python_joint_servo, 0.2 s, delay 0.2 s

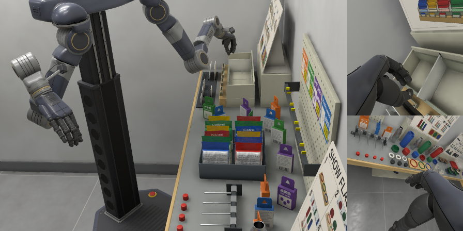R joints 104 37 -41 120 62 -109 -22, 291 -445 1108, 0 -1 -100, 100 0 0, 96, tips 15 -12 123, 21 106 124, 4 106 125, -13 107 122, -28 104 102. L joints 53 34 54 85 -13 -65 -21, 103 728 965, 1 11 -99, 0 -99 -11, 12, tips 15 -33 124, 24 -60 125, 6 -60 125, -10 -40 66, -21 -39 59. Torso joints 696. Base. Camera 1258 -972 1708, -61 63 -48, 75 65 -9
right.servo_j([1.810, 0.653, -0.721, 2.090, 1.077, -1.901, -0.381])
right.gripper.move(0.096)
right.move_thumb(0.015, -0.012, 0.123)
right.move_index(0.021, 0.106, 0.124)
right.move_middle(0.004, 0.106, 0.125)
right.move_ring(-0.013, 0.107, 0.122)
right.move_little(-0.028, 0.104, 0.102)
left.servo_j([0.923, 0.599, 0.946, 1.492, -0.220, -1.129, -0.368])
left.gripper.move(0.012)
left.move_thumb(0.015, -0.033, 0.124)
left.move_index(0.024, -0.060, 0.125)
left.move_middle(0.006, -0.060, 0.125)
left.move_ring(-0.010, -0.040, 0.066)
left.move_little(-0.021, -0.039, 0.059)
torso.move(0.696)
base.move(0.000, 0.000, 0.000)

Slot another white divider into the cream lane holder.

left.servo_j([1.121, 0.592, 0.915, 1.469, 0.076, -1.287, -0.796])
left.gripper.move(0.013)
left.move_index(0.024, -0.061, 0.125)
left.move_middle(0.006, -0.061, 0.125)
